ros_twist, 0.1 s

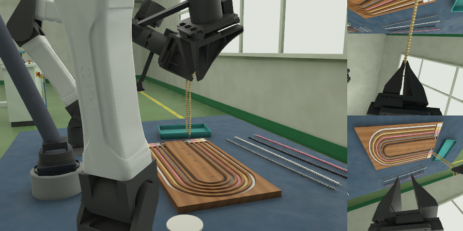R 261 -80 229, 32 30 -90, -13 95 27, 30. L 354 167 195, 68 -58 -44, 64 77 -3, 5. Camera 13 -642 272, 34 92 -20, 94 -35 -2

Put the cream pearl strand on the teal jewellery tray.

right_twist: {linear: {x: -0.007, y: -0.007, z: -0.001}, angular: {x: 0.00, y: 0.00, z: 0.00}}
right_gripper: {position: 0.030}
left_twist: {linear: {x: 0.014, y: 0.238, z: 0.026}, angular: {x: 0.52, y: 0.50, z: 0.80}}
left_gripper: {position: 0.003}
